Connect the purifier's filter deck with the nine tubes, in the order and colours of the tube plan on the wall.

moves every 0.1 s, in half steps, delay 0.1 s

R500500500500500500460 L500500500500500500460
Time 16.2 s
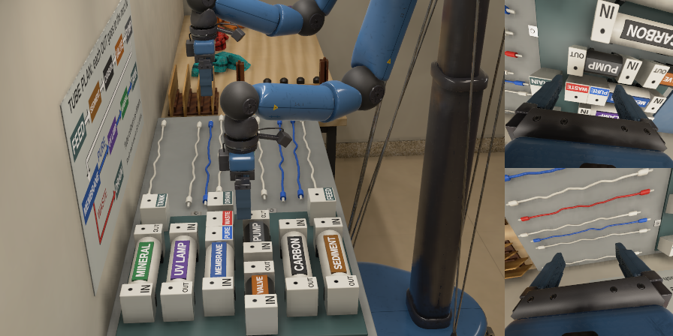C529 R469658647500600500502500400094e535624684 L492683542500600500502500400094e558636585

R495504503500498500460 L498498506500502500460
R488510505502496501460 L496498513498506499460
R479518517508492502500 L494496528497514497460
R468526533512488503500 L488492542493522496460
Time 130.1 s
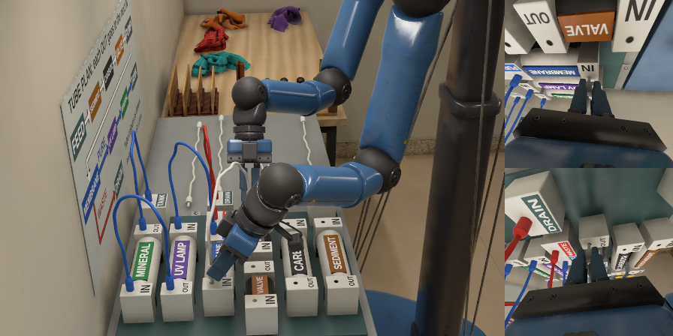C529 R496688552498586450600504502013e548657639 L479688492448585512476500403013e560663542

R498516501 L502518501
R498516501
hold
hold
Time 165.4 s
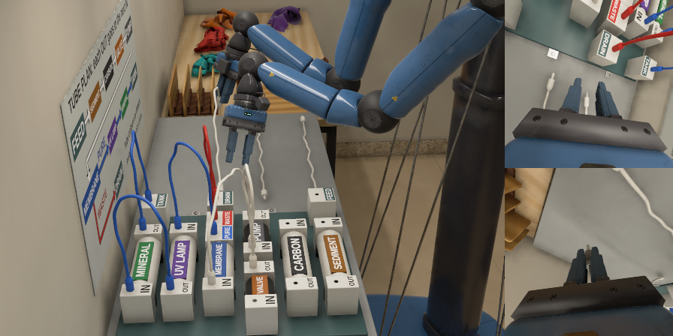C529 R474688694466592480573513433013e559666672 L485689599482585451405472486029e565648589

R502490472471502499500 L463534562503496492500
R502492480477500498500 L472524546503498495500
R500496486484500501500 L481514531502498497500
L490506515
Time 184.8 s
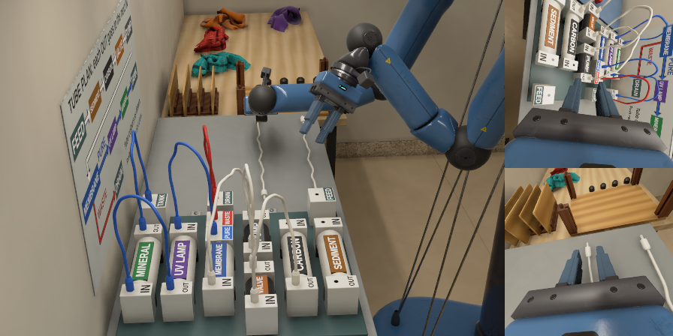C529 R503698699498551586600500503029e583661656 L528652557449572453417444503029e612664564

hold
hold
hold
hold
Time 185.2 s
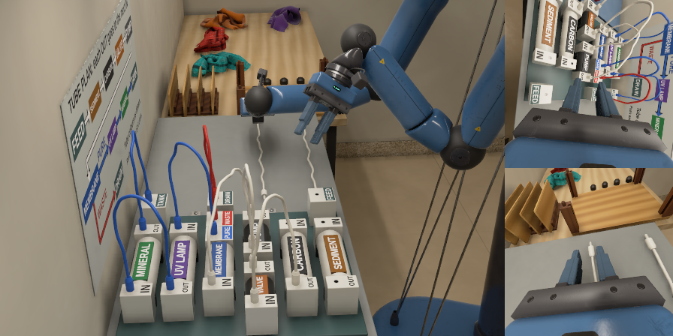C529 R501699700498551586600500503029e582661656 L526653558450573453417444503029e611664564

hold
hold
hold
hold
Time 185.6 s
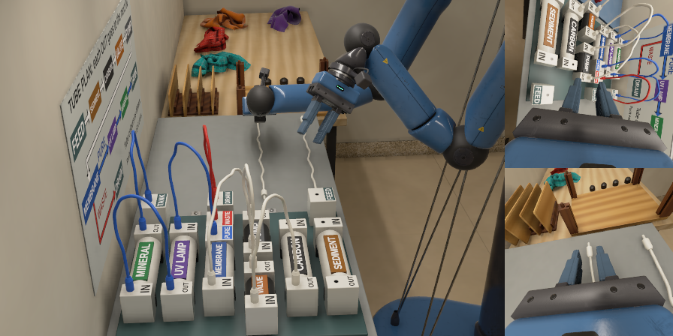C529 R502698699498551586600500503029e582661656 L527653558450573453417444502029e612664564

R498508508
R499516517
R498528528502500501500
R496536536
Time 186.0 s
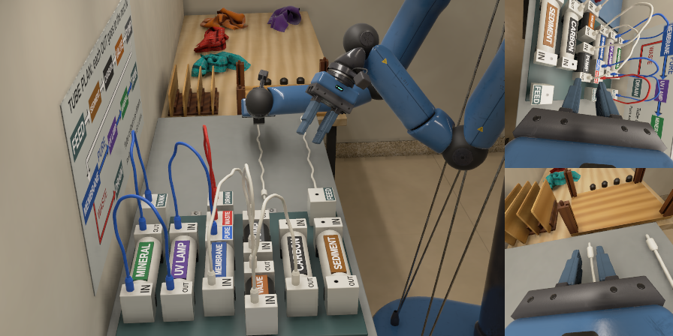C529 R501702703498550586600500503029e581660657 L527652558450573453417444502029e611664564

R498534532
R500528524
R499518515
R500508509
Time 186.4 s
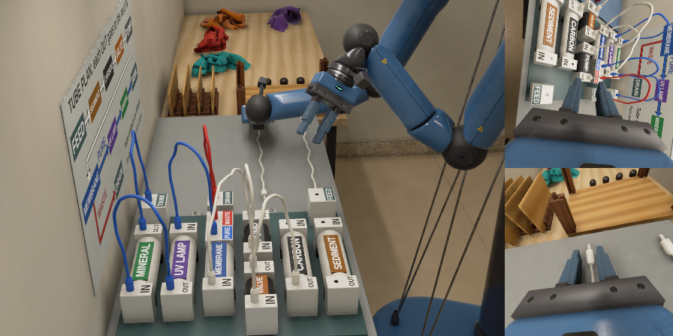C529 R500709709498550586600500503029e580660659 L526653558450573453417444503029e611664564

R501502503
hold
R500500500
R500500500500498500471
hold
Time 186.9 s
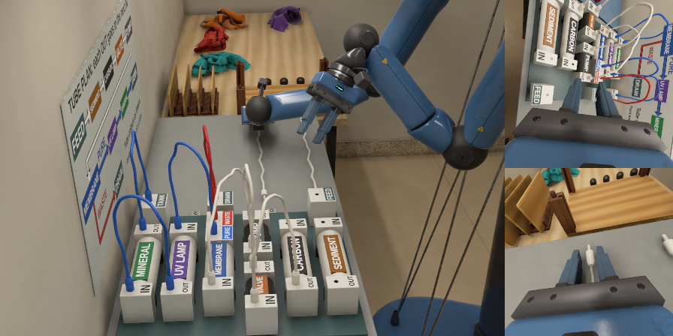C529 R501709709498550586600500503029e579660659 L527653558450573453417444502029e611664564

hold
hold
hold
hold
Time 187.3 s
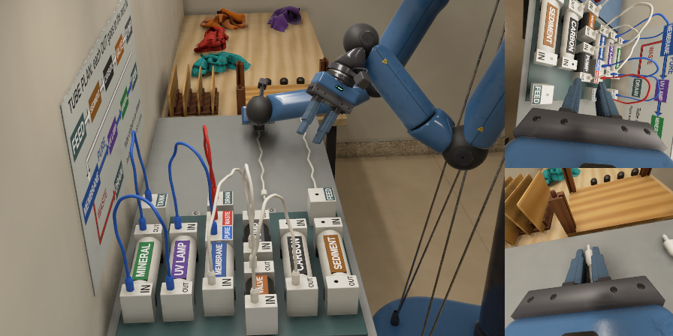C529 R501709709497550586600500504014e580660659 L527653558450573453417444502029e611664564

R500496500
R500490500
R500482500497502501500
R501474498493504506500
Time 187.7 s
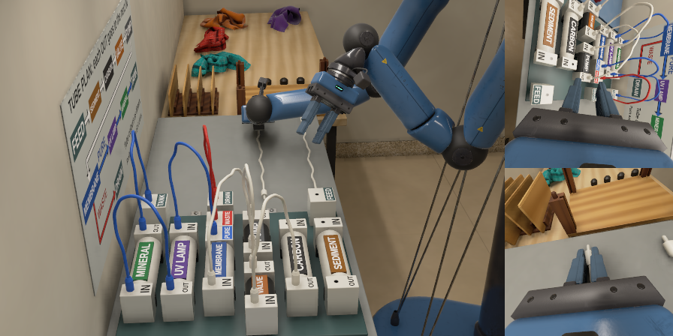C529 R500708709497550586600500504013e580660659 L526653558450573453417444502029e611664564

R501474498488506512500
R502478496483506516500
R503482495478508518500
R504486495475510521500
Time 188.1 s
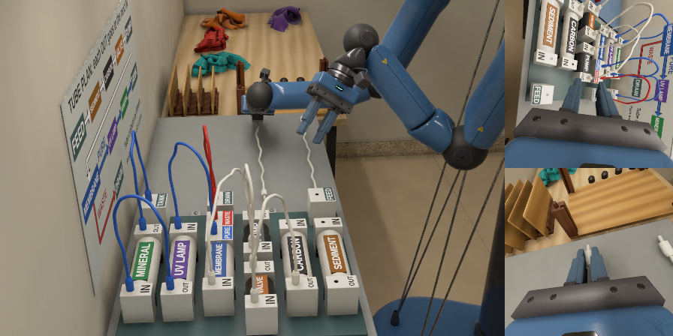C529 R501703708495559580599510499013e584662660 L527653558450573453417444502029e611664564

R502486496474510523500
R502486496475510521500
R502486496475510521500
R501488494476510522500
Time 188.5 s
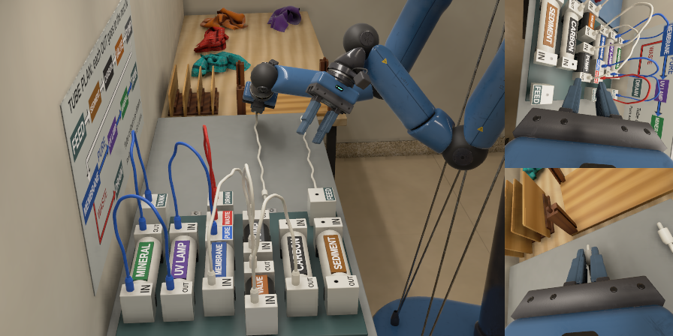C529 R501700708490571569596524489013e586663662 L527653558450573453417444502029e611664564

R503488495476510522500
R502486496474510523500
R502486496474510523500
R503488495475508521500
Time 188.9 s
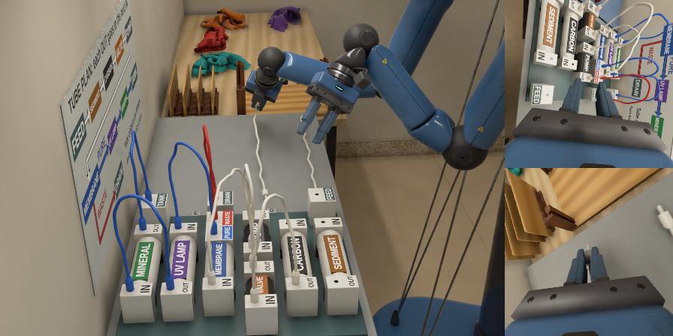C529 R501696706480582553589538474013e591664664 L527653558450573453417444502029e611664564

R501488494475508521500 L497504505
R501486494475510521500 L496512514501498498500
R502486492474510518500 L489524528501496494500
R502488486471508515500 L481538544501494489500
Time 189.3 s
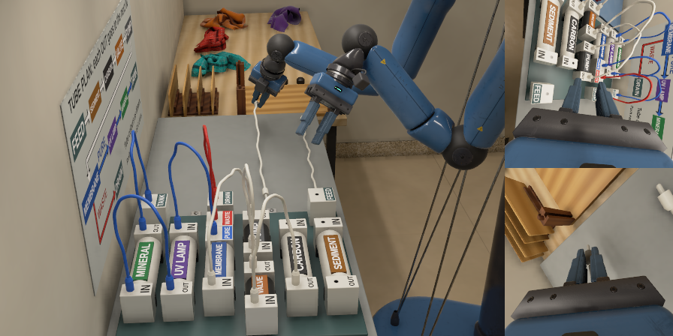C529 R502694705471587540581545461013e594665665 L526654559450573453417445502029e611663565

R500490480469506510500 L475550557502494487500
R499490473467502504500 L472556564504494486500
R501488470465502499500 L472558564504492486500
R502490468465502499500 L472558564502492486500
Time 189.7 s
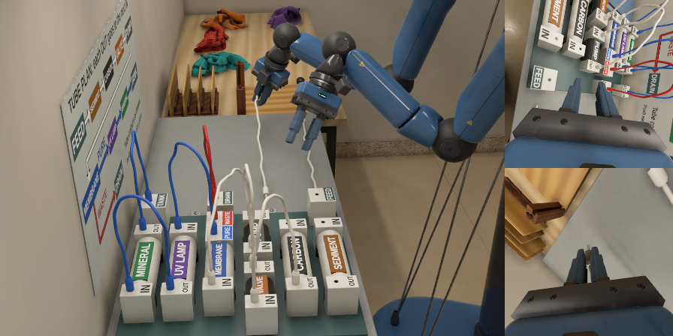C529 R502692701465592521575540447013e594665667 L521664571460578452412453497029e606661570

R502490468464502501500 L472558564502494486500
R502488468464502501500 L474556565504494486500
R502488468463502498500 L473556567504494486500
R502490468463502498500 L472558564504492486500
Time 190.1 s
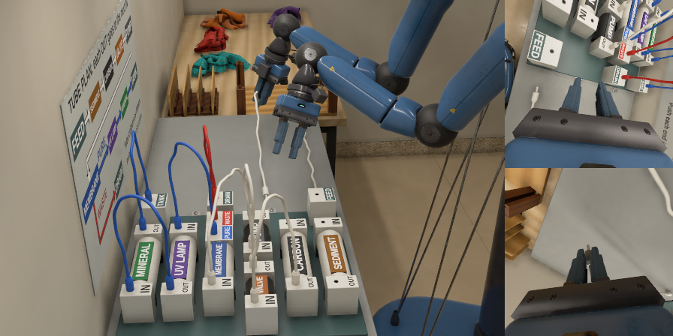C529 R502689692466594492574522436013e591664671 L514679587473583451407464490029e595653579

R499490469465502499500 L473556562504492486500
R500490471469502501500 L474552561504494486500
R500492476473502501500 L479544550502496490500
R501496483480502500500 L488530534503498493500
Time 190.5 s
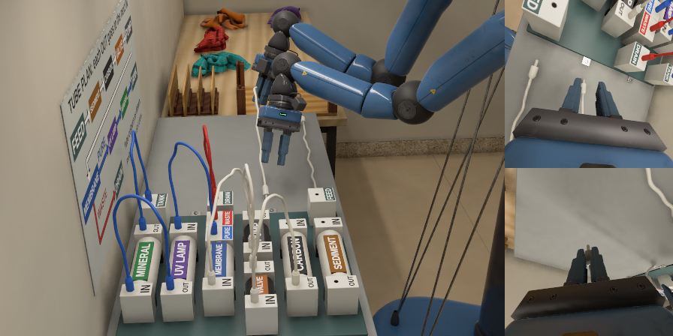C529 R502687687466590472573507432013e590663672 L508690599484586451405473484029e586644586

R502496490489500499500 L495516520
hold
L500500500500500500500
hold
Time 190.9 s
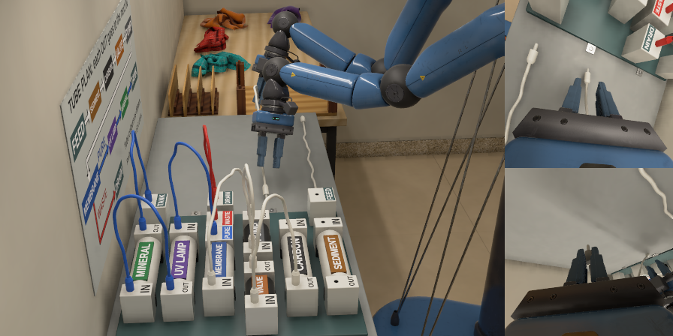C529 R502686684466587463573500431013e590663673 L507695605487587452404476483029e581638590

hold
hold
hold
R503500499 L501500498
hold
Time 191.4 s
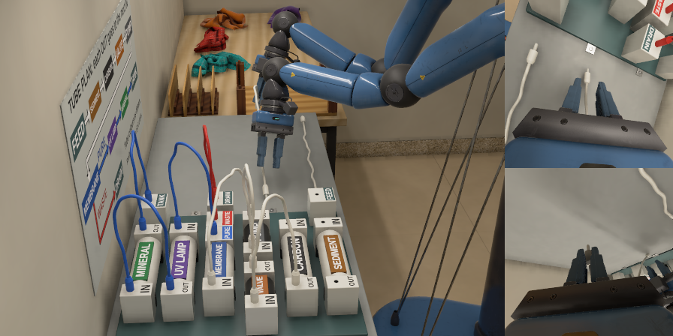C529 R502686684466587464573500431013e590663673 L507695604487587451404477483029e581638590

hold
hold
L498510495500496500500
L497522488500492500500
L496532480500492500500
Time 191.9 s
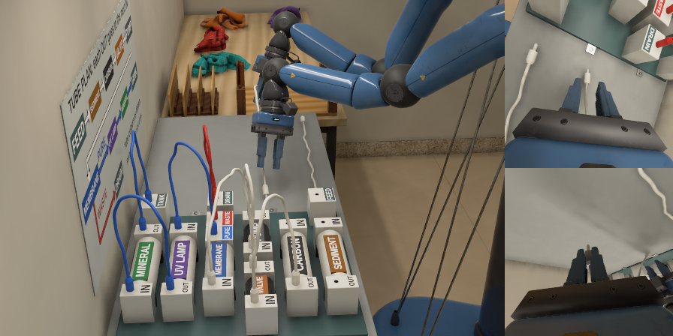C529 R503687684466587464573500431013e590663673 L506696604488586451404477482029e581637590

L495540478500494500500
L496538480500496500500
L498530486
L499520493
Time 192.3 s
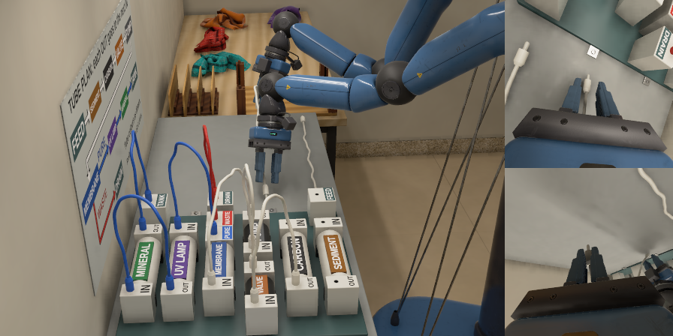C529 R503687684466587464573500431013e590663673 L505704599491586451405477477029e578635589

L499512497
L501506498
hold
hold
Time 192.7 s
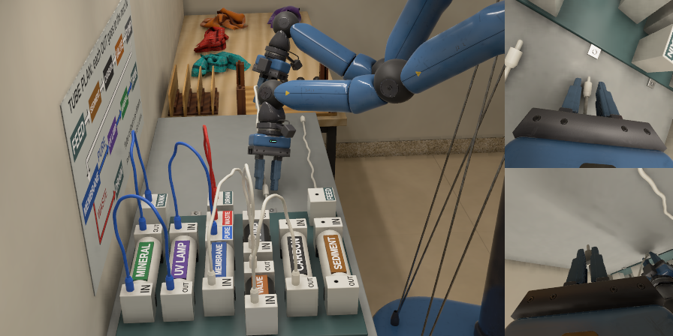C529 R503687684466587464573500431013e590663673 L505707598490586451406477477029e578635589

L500498500500500500471
hold
hold
hold
hold
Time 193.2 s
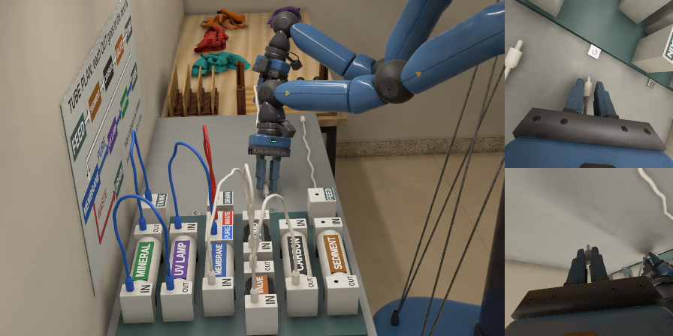C529 R503687684466587464573500431013e590663673 L505707598490586451406477477016e578634589

hold
R502498496
R502498487 L500490500
R504496473 L500480500502498501500
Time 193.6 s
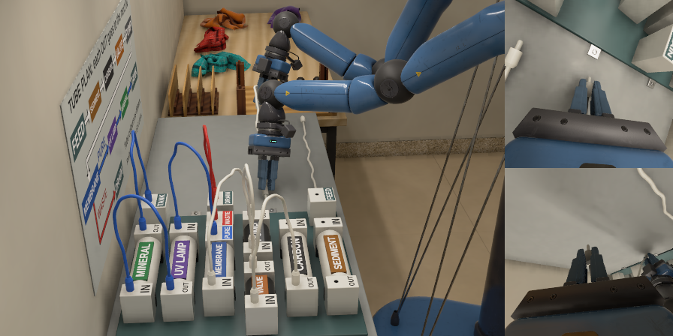C529 R503686683466587464573500431013e591663673 L505706598491586451406477477013e578635589

R505492452 L501466498504494500500
R506488432 L498454495509490500500
R507488419501498498500 L495450491515484501500
R509488416501496498500 L495454487520476500500
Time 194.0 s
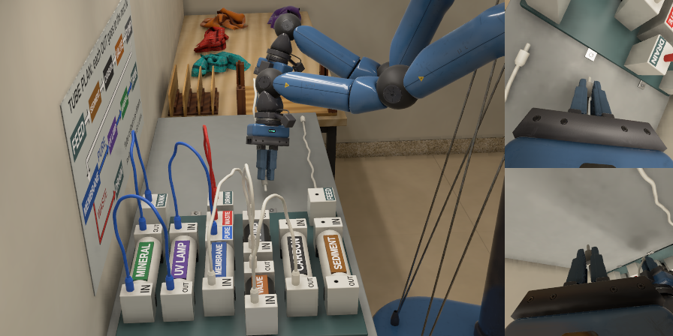C529 R504685671466587464573500431013e593664669 L505699598493589455407478470013e579637587

R507486415 L493458481522474501500
R507486415499498497500 L492460479522474504500
R507488415 L493464472522474504500
R508488413500496500500 L494468466522472504500
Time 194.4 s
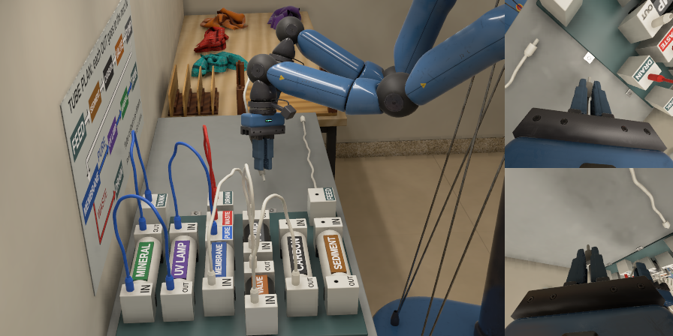C529 R505682650469588464574499433013e595665662 L503688593499596472417483447013e577639579

R508486413500496500500 L495472460523472507500
R508486413501496498500 L495474454522474510500
R507486415 L499476446522476510500
R507486415500498500500 L500478438521476512500
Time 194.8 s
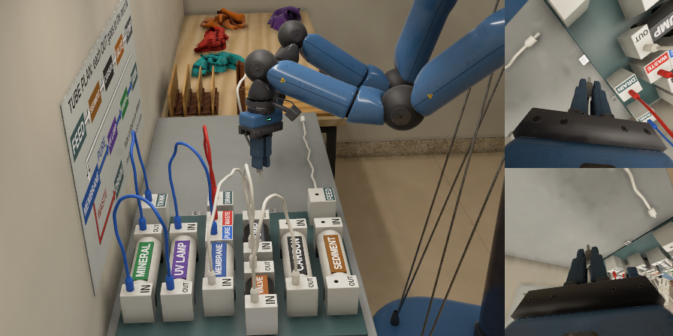C529 R507679631470588464576499435012e595665658 L502682582496599489431489429013e579644569

R507488415500496500500 L505480427521476512500
R507488415 L512482419520476514500
R508488413498496499500 L515486412519478516500
R508488413500496500500 L518488409517480515500
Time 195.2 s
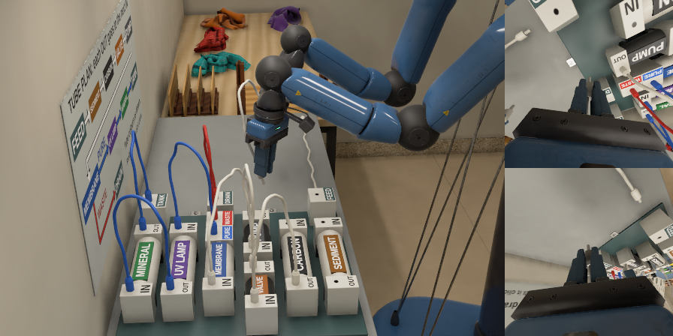C529 R508677614471589464577499436012e593665653 L503679567487599502444494417013e584649561

R507488415500496500500 L524488407513482515500
R509490416500496500500 L526488406509484513500
R509490416500496500500 L530490408510486511500
R509490416500494500500 L535492408508486511500
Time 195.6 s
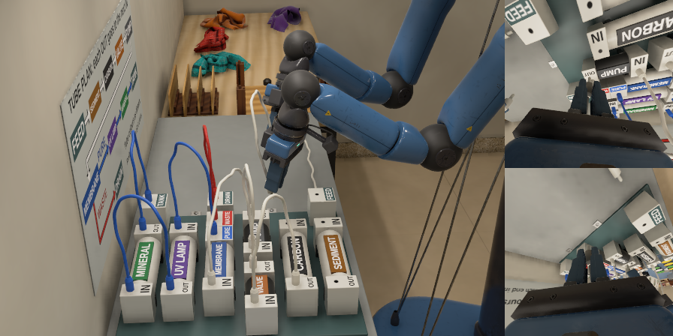C529 R510674592472589463579499439012e588662645 L510676544474596510457498410013e595657548

R507490415 L537494407506488512500
R508492413500496500500 L538494410506490512500
R508496413497494501500 L542494411506490510500
R509498416497494501500 L544496410505492509500
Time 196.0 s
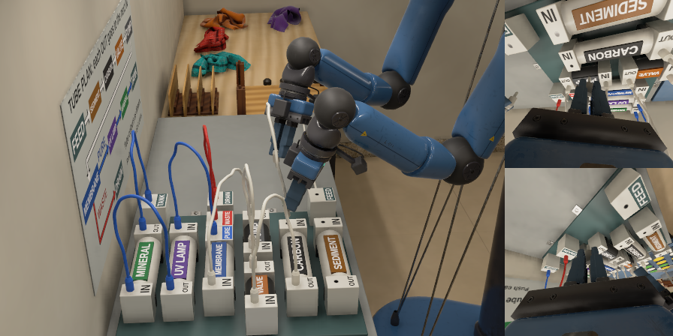C529 R512673573474589462581499442012e585659636 L518675523465593513465500406013e604660540

R509500416499494502500 L546498411502492510500
R510502414499494502500 L547500414502492510500
R509510416496492503500 L547506414503492508500
R508518422495490502500 L547512418503492508500
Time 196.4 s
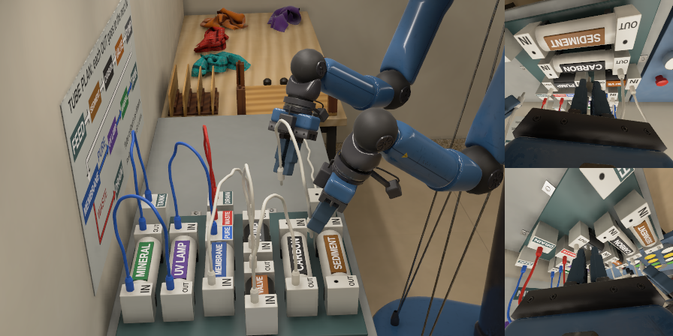C529 R514674553475588460584500446012e583654627 L529675503458590513471500404013e611662535

R508532437495492502500 L541526431502492510500
R507540452496492503500 L532536446500494509500
R504536473 L520536467500496504500
R502528490497498501500 L509528485501496503500
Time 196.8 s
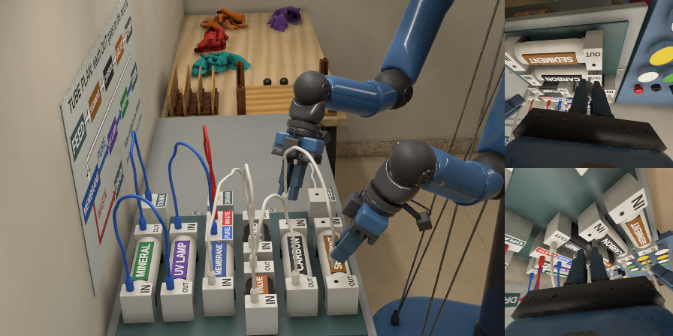C529 R515681542476587457587500451013e583653623 L536681492452587512475500403013e617663534

R500516500 L504514495
L502504501
hold
hold
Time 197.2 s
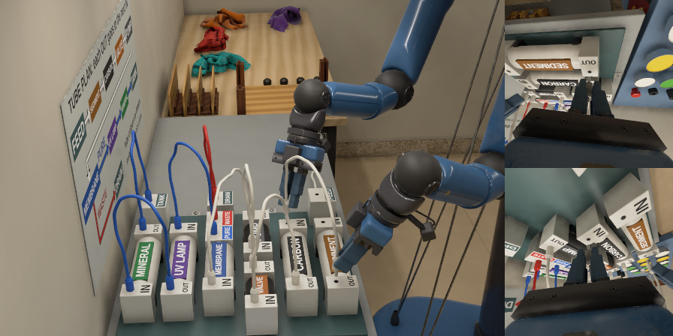C529 R515684542476586456587499451013e583653623 L537684491451587512476500403013e619664534

hold
hold
hold
R500498500
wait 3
R502504501 L500504500
R504508502502498501500 L500510500
R504514500 L501514503501500498500
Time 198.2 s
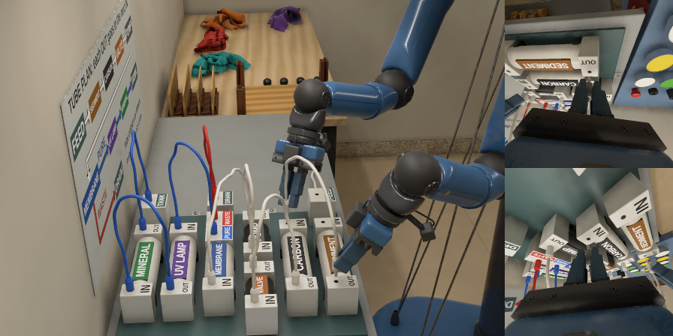C529 R515684542476586456587499451013e583653623 L537684491451587512476500403013e619664534

R504518500 L502518501
R502522501 L500520500
R501522503 L500520500
R501516503 L500516500
